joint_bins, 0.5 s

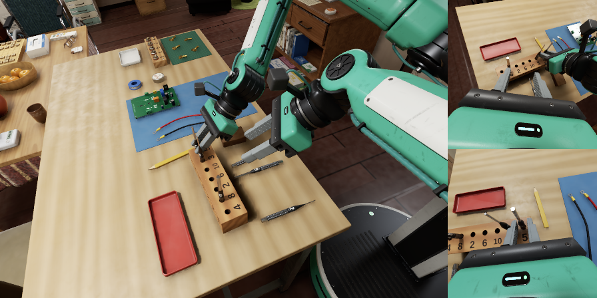R joints -49 123 28 117 45 -33 79, 639 -357 85, 70 7 -71, 10 -100 0, 21. L joints 113 -1 -100 101 -115 67 -94, 549 -204 215, 63 -32 -71, -45 -89 0, 50. Torso joints 579. Camera 670 88 583, -14 -63 -77, -95 31 -8

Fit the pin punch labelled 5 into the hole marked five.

142 121 122 138 133 123 122 49 128 128 128 128 128 128 128 116 128
